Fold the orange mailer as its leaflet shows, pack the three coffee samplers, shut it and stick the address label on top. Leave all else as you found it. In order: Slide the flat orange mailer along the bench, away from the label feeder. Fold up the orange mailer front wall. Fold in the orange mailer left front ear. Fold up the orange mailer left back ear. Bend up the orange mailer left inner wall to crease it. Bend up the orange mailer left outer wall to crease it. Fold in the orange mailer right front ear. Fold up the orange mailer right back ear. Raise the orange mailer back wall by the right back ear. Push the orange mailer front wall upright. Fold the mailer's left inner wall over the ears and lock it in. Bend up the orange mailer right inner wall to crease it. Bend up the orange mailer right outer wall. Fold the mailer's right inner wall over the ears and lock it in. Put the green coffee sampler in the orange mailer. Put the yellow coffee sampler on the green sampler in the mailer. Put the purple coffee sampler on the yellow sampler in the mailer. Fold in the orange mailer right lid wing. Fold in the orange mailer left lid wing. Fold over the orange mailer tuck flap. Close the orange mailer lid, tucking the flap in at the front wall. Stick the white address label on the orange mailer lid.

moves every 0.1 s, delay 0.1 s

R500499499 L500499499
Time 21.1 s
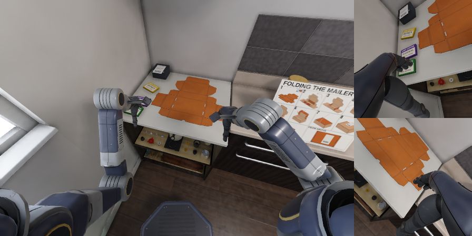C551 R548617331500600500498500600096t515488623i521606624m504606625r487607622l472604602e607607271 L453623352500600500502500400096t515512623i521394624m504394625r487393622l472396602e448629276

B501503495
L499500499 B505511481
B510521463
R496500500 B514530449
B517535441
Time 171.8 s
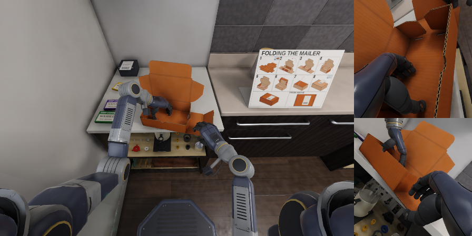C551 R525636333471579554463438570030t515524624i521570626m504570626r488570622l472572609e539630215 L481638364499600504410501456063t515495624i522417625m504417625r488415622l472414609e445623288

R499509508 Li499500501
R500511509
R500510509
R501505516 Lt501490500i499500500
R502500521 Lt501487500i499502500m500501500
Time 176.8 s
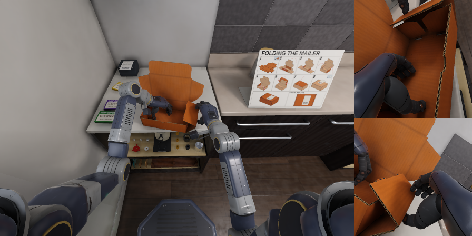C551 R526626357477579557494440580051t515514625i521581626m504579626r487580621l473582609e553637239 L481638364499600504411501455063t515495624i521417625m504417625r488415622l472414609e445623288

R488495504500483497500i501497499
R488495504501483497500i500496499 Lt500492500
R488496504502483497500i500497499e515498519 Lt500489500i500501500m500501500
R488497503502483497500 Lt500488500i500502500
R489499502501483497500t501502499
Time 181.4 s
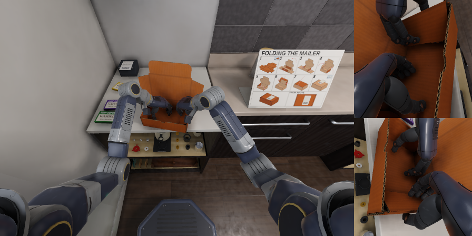C551 R511631358509598516422497563038t514517624i521566624m504574625r487576621l473570610e572621288 L481638364500600504411501455063t515495624i521417625m504417625r488415622l472414609e445623288

R500501502508489496500t501516497i500495499r500499500 Lt500493500
R500501502510489495500t501517497i500494499m500497500l500498500
R501501502511489495500t500517497i500493499m500497500r500499500 Lt500494501
R501501503512489495500t500517496i500493498m500497499r500498500l500498500 Li500499501
R501502503512489495500t499517496i500492498m500496499l500497500
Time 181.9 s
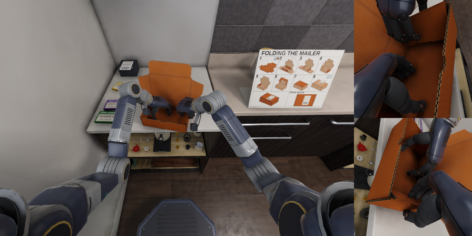C551 R512631359512593534411495546026t516524624i521562624m504569624r487574621l473567610e574623285 L481638364499600504411501455063t515495624i521417625m504417625r488415622l472414609e445623288

R502501503513489495500t499518496i499492498e508505487 Li500499500
R503502503514489495500t499518496i499491498m500497500r500498500 Lt500490500i500501500
R504502504515489496500t499518495i499488496m500497500l500498500 Lt501488500i500502500m500501500
R505503504516491496500t499518495i500485495m500496500r500498500l500497500
R505503505517494496500i499484495r500498500 Lt501490500
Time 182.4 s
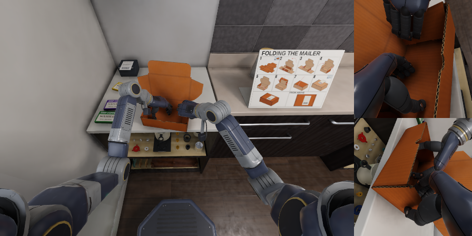C551 R513631360510580559403494525018t516530623i521563625m504564623r487571621l473564610e577626276 L481638365499600504411501455062t515493624i520415625m504417625r488415622l472414609e445623288

R505503506517497497500t499518494i499482494m500497499r500498500 Lt500492500i501503500
R505505507516500497500t499519494i499480493m500497499r500498500l500498500 Lt500494500i502503500m500499500
R506510506510501497500t500520493i499479492m500496499r500498500 Lt500496500i502502500
R506516505t501520493i498479492m500496499r500497500l500498500
R505518505501500499500t502520493m500495499l500498500 Lt501498501
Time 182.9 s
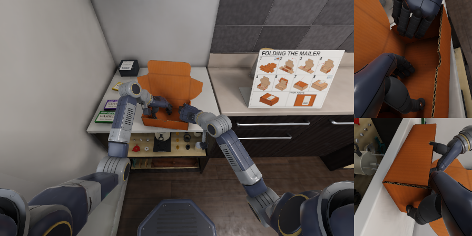C551 R515633362511563577402492520009t513535622i521559625m504560623r487568621l473560610e574633263 L481638365499600504411501455060t514491623i520415625m504417625r488415622l472414609e445623288

R504518505t505516495i500486496r500498500 Lt501498501
R503518505i501491497m501500500r500498500l500497499
R503520505t506510497i501494498m500502501l501498499 L500516499499500499500
R503520506t506505499i500497499m500503501 L500516499t502499501
Rt506502500i500499500m500503501
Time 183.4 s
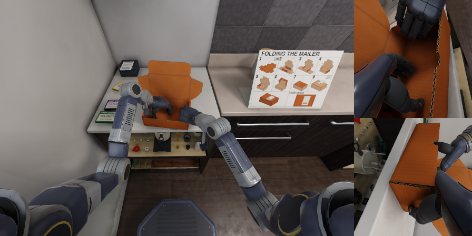C551 R516635363512563577403492521006t510536622i520555624m504559623r487565621l472560609e573634261 L481638365499600505411501454060t513490624i521415625m504417625r488415622l472414609e446623289

R504518506t505500500i501500500m500503501l501499500
Rt504499500i500501500r500501500
Rt502498501m500502501
Rt501500501i500499501m500500501
R504518507t501504500i500497500m500498500
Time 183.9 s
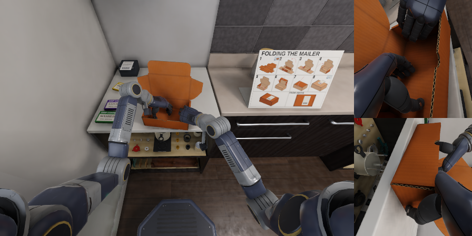C551 R516636362512566575403493522012t515533623i521556624m504563625r487565621l472560610e573633262 L481638365499600505411501454059t513490624i521415625m504417625r488415622l472414609e446623289

R504520507i500502500l500505500
R504523507t501503499i500498499l500499500
R504524507t501501500i500498500r500501500l500499500
R504524507t501500500i500498500l500499500
Rl501498499
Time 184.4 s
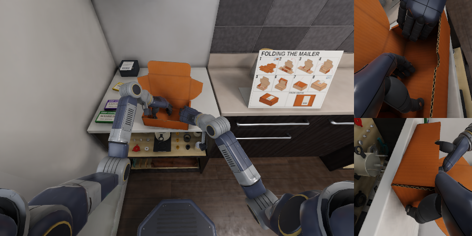C551 R516637362512567574403492523009t515534624i521555625m504561625r487566621l472560610e573633262 L481638365499600505411501454059t513490624i521415625m504417625r488415622l472414609e446623289

R504520508t501500500
R504517508t500499500r500501501l500499500
hold
hold
Rr500499500
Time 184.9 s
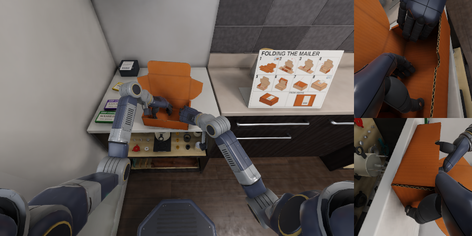C551 R515637362512567574403493522011t515532624i521555625m504561625r487567622l472560610e573633263 L481638365499600505411501454059t513490624i521415625m504417625r488415622l472414609e446623289

Rl500499500
R505517507t500503500i500498500 L499513500
R504515506505499498500t501514496i500492498m500497499r500497499l500498499 L499498500
R503512506504499499500t503527489i499486494m500493497r501496499l501497499 L499480499
R502508504503499499500t505534482i498481490m500491496r501495498 L498463496502495496500t501501500
R501504502502500499500r500496499 L495458491504490494500i500499500m500499500
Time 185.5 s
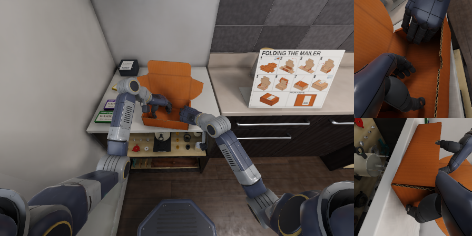C551 R516636361511568573403493522005t515536623i521554625m504557623r488564621l472559609e573633261 L481631363500600504411501454058t515489625i521416625m504417625r488415622l472413609e445622289

R500502501502500500500t505533483i498481491m501493498 L493458489504488494500
R500501500 L493461489503489495500t500501500
R500500500i496481491r500498500 L496476492502493497500
hold
R500501500 L500500499
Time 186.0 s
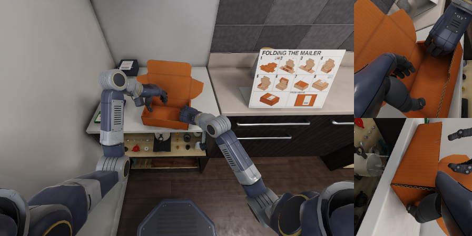C551 R515636361512568573403493522004t514536623i521554625m505557624r488560620l473559609e573633261 L478614358507599510422512439060t515490624i521416625m504416625r488415622l472414609e445621288

hold
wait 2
L500500498
L499500497
hold
hold
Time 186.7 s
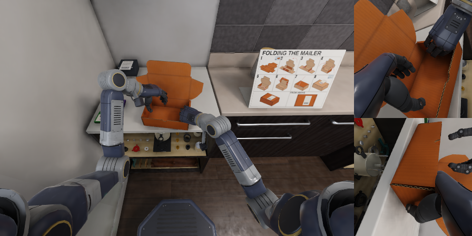C551 R515636360512567573403493522004t515536623i522554625m505557624r488559620l473559609e573633260 L478614358507599510421512439060t515491624i521416625m504416625r488415622l472413609e445621288

Rm500493496r500498500l499498500
hold
B503500500
Rr500497499l500497499 B512499500
B526498500
B538497500
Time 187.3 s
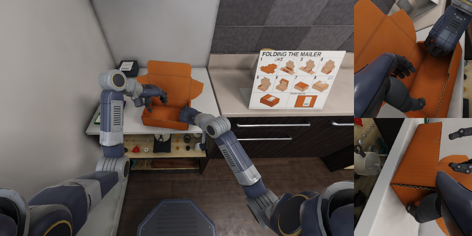C551 R515636361512567574403493522004t515536623i522554625m505556623r487558621l473558609e573633261 L478613359507599510421512439060t515491624i521416625m504416625r488415622l472414609e445622288

B545496499
B546496499
B541496500
B531497500
B518498500
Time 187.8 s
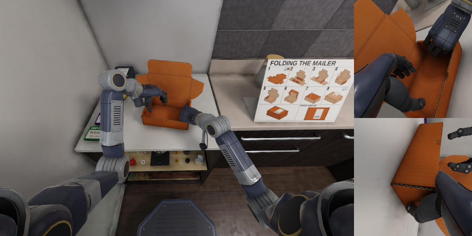C552 R515636360512568573403493522004t515536623i522554625m505556623r487558620l473558609e573633258 L478614357507599510421511439060t515491624i521416625m504416625r488415622l472413609e445621285

hold
hold
hold
hold
hold
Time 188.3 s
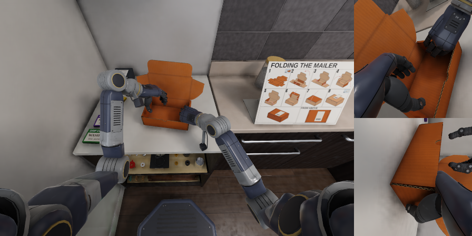C551 R515636361512567573403493522004t515536623i522554625m505556623r487558620l473558609e573633261 L478614358507599510421512439060t515491624i521416625m504416625r488415622l472414609e445622288

hold
hold
R500499499500500500500t504528488i497485493m500495498l500499500 L488499495500496501500t500503500i500497500m500497500r500497500l500497500
Rt501511496i499494498m500498499r500499500 L475498491500491503500t500512500i500489500m500488500r500488500l501492498
Rt500499500i501500500m500501500r500501500l500501500 L463497487500486504500t500513500i500488500m500488500r500488500l501492498
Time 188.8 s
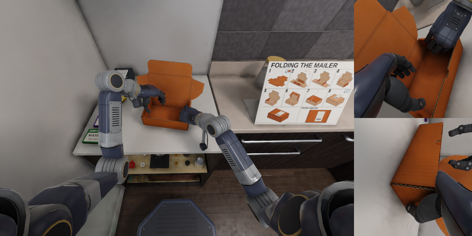C551 R515636360512568572403493522004t515536623i520554625m505556623r487558620l473558609e573633261 L474614357505599510424511436063t515492624i521414625m504414625r488413622l472411609e444622287

Rt501498500i503502500m500502500r500502500l500502500 L455496484500483505500m500491500l500493498
R500500499t500497500i501503500m500503500r500504500l500503500 L452497483500482505500l499495498
R500499499t500497500i501504500m500504500r500505500l500503500 L451497483500482506500r500499500
R501493498t500489500i500515500m500512501r500511501l500511500 L451498482499482506500
R502486497t500485500i499519500m500516501r500512501l498517500 L452498481500482506500
